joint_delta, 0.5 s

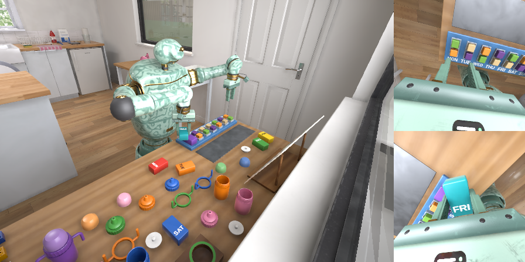R joints 120 38 -94 129 -112 105 -80, 406 -123 893, 0 0 -100, -67 -74 0, 44. L joints 124 63 -82 124 158 -133 110, 429 273 982, 1 0 -100, -3 -100 -1, 39. Torso joints 178. Base. Camera 992 -730 1411, -54 66 -51, 76 65 4

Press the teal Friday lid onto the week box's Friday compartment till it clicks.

R502260498337529458277490 L500500500500500501500500 B500500500
